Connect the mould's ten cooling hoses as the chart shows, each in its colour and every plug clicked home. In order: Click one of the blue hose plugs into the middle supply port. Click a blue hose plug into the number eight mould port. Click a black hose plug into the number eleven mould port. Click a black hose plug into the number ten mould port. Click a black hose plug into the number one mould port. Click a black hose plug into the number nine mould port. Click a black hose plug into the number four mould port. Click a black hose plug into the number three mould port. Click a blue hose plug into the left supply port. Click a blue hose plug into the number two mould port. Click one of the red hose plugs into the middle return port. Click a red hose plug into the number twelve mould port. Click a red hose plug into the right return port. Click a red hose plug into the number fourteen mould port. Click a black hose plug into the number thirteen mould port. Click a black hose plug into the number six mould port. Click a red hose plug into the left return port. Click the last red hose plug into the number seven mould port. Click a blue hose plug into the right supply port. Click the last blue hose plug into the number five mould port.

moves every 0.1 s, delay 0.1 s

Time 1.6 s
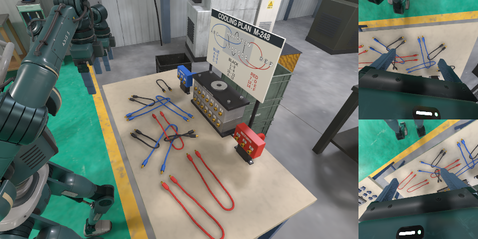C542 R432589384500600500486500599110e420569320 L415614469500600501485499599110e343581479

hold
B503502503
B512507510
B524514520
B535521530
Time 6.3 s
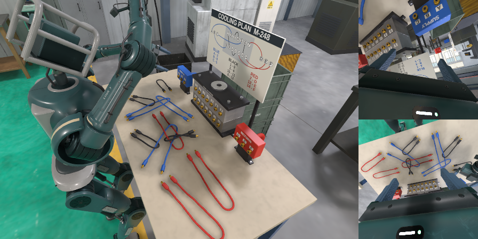C542 R459589450500600500457500590110e467569384 L484640531586546520511444582110e366632533

L551469468540523479500e536498500
L544475463543523481500e533496499
L537484459543523483500e531493498
L530494453544524484500e532492496
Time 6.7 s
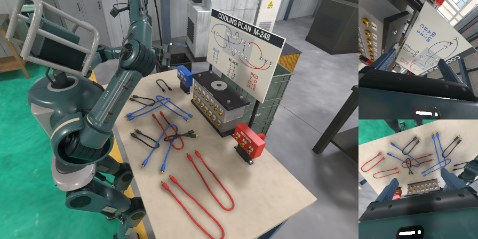C542 R460589450500600500457500590110e467569384 L507627518599510503509406532110e381631533

L523505450544525487500
L516516449545525490500
L510526452544525492500
L504535457543526494500
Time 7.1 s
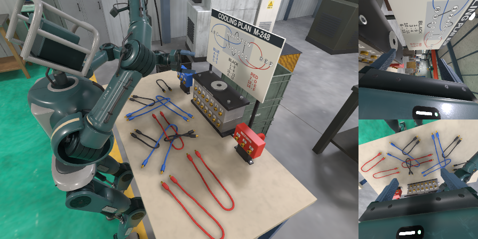C542 R459589450500600500457500590110e467569384 L519628496595501469490406467110e395627531

L499541464542526496500e523488492
L495545473540525499500e520489492
L492547483537523501500e520487491
L490546493535522502500e518486491
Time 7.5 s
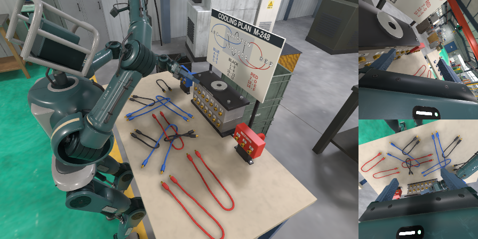C542 R460589450500600500457500590110e467569384 L519644480578524442464442427110e405622528

L489544501533520503500e516487491
L488538508530518504500e513487492
L488533512526516505500e512488492
L489527515523513506500e512489492
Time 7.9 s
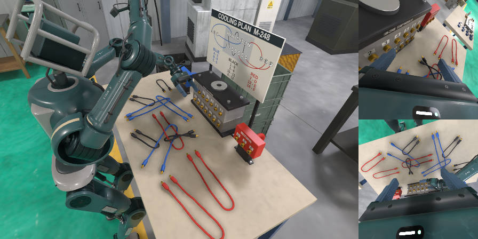C542 R460589450500600500457500590110e467569384 L515663479558557441442478422110e411617524

L491522516520511505500
L492517516516509504500
L493512513512506504500
L495508509509504503500
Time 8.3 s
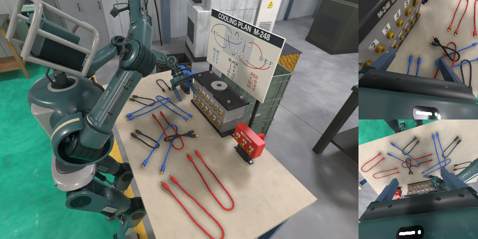C542 R460589450500600500457500590110e467569384 L510673487542578453429497430110e415613521

L498504506506503502500
hold
hold
hold
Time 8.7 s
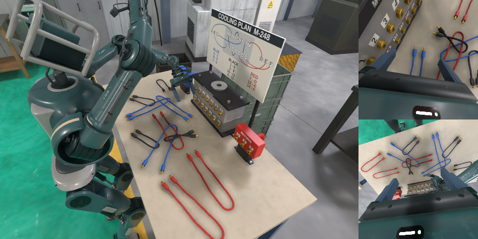C542 R460589450500600500457500590110e467569384 L509675489539582458426500433110e416612520

hold
hold
L500500499
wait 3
L500505500500500500489
L500512500500500500461
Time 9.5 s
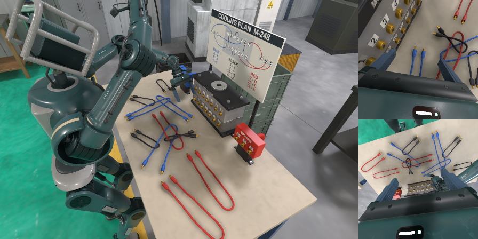C542 R460589450500600500457500590110e467569384 L509675488539582458426500432104e416612520

L500522500
L500530500500500499460
L500533500499499499460
L500532500499499500460
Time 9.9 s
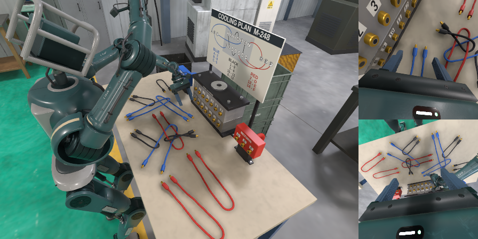C542 R460589450500600500457500590110e467569384 L509687488539582458427500432068e418618520

L500524500500500500463
L500516500
L500507500
hold
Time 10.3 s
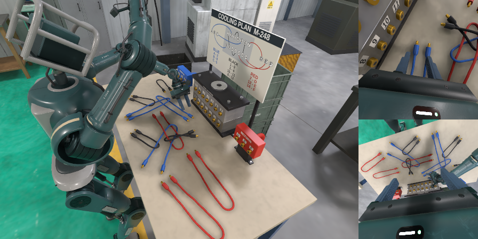C542 R460589450500600500457500590110e467569384 L509695488539582458427500432036e419623520

L500500500
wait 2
L502504499
L505508497500499500500
L509514494500498500500
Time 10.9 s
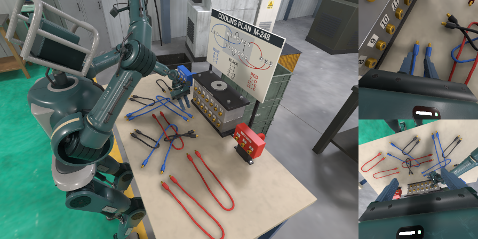C542 R459589450500600500457500590110e467569384 L509696488539582458427500432031e419623519

L512518492500498500500
L512520491
L510518491
L507513493
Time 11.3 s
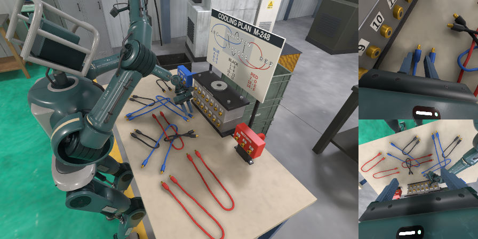C542 R460589450500600500457500590110e467569384 L514703485540582459428500431031e424628516

L504508495
L502503498
hold
L500501500
L500501500500500500469
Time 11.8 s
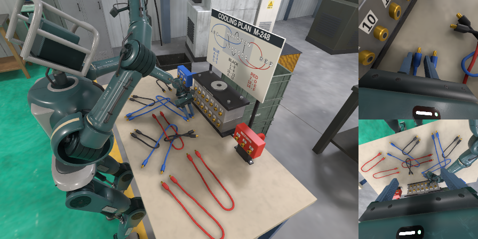C542 R459589450500600500457500590110e467569384 L516706483540582459428500430031e426631513

hold
hold
hold
hold
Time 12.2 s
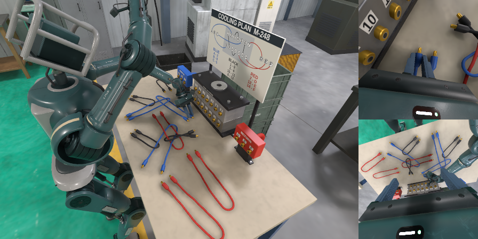C542 R459589450500600500457500590110e467569384 L516706483541582459428501430017e426631513

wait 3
L500496500
L499490500
L499477500500499500500
L498466501
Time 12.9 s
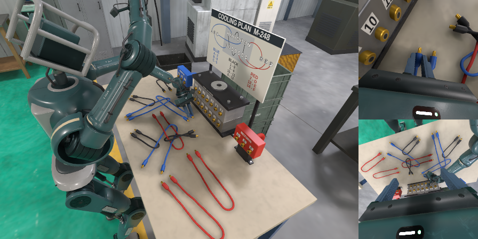C542 R460589450500600500457500590110e467569384 L515704483540582459428500430016e425628514

L497454501500499499500e491468507
L495446500499498499500
L493440500499497500500
L492437500500497500500
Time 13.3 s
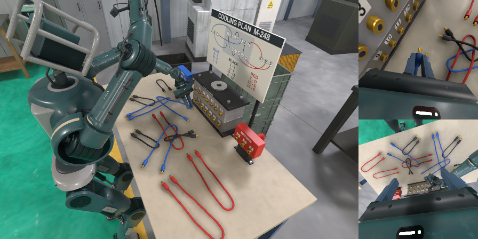C542 R460589450500600500457500590110e467569384 L514683483543581459430500428016e420614518

L492436499500497500500
L492438499499497500500e484467500
L493437499499497499500e484467498
L493437500499497499500
